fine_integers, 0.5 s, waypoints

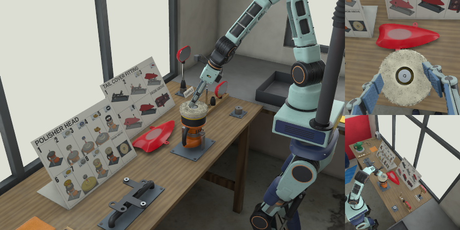R 452 195 264, 43 13 -90, 30 -95 1, 82. Base. Camera -304 1548 1093, 47 -72 -51, -84 -54 -1
45152,19476,26358,-29658,-4603,-6972,8207,0,0,0

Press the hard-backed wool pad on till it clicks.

42822,18648,32160,-29654,-4589,-6907,12113,-9,3,0
